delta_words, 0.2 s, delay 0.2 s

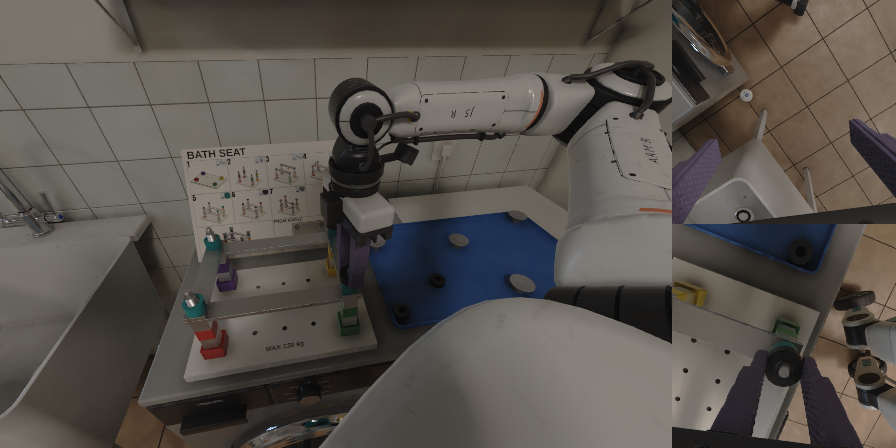R 25 335 306, 0 100 0, 38 0 -93, 34. L -404 234 -28, 0 100 0, -27 0 -96, 128. Base. Head -46 37. Camera 520, 0 60 80, 100 0 0

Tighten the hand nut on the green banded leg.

R right 0 cw 5 open 15 L down 1 B500500500
